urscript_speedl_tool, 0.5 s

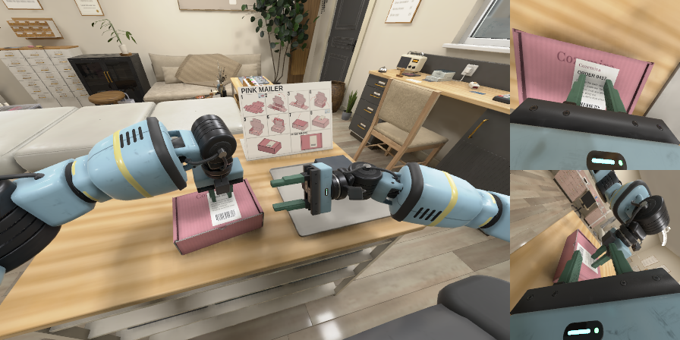R 51 299 260, -98 6 -18, -12 -92 37, 50. L -96 370 323, -8 98 18, 93 1 36, 34. Base. Head -14 41. Camera 456, 0 65 76, 100 0 0

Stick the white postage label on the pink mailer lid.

speedl(in_tool([0.000, 0.000, 0.000, 0.00, 0.00, 0.00]), a=5) # right
rq_move(139) # right
speedl(in_tool([0.064, -0.002, 0.025, 0.00, 0.00, 0.00]), a=5) # left
rq_move(175) # left
set_base([0.000, 0.000, 0.000])
set_head([0.00, 0.00])
